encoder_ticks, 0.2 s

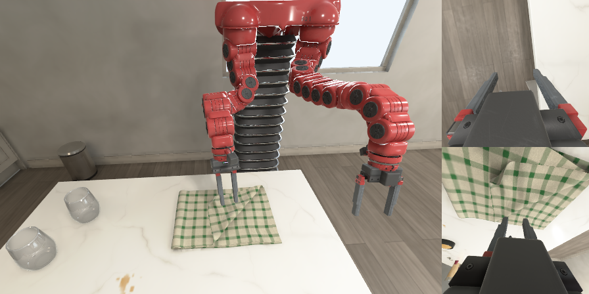R joints -20 13 37 19 66 -33 174, 685 -269 81, 40 8 -91, -17 98 1, 32. L joints -40 27 25 6 11 -30 -11, 768 131 97, 31 -2 -95, -6 -100 0, 80. Torso joints 743. Camera 1119 -307 582, -82 3 -57, 5 100 -2
1816,2202,2465,2259,2796,1667,4023,32,1593,2359,2338,2112,2168,1708,1918,80,743

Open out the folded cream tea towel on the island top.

1698,2215,2466,2234,2699,1679,4022,32,1589,2357,2340,2113,2171,1708,1919,80,747
